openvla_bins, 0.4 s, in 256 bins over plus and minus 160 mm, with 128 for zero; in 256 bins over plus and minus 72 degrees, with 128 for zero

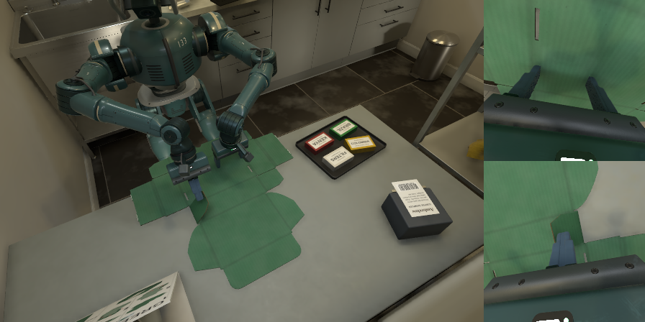R -128 102 812, 22 86 45, -90 36 -26, 0. L -43 -6 961, -6 48 88, -89 38 -26, 79. Base. Camera 1542, -5 -65 -76

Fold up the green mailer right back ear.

119 78 127 127 129 127 0 128 128 128 128 128 128 185 128 128 128
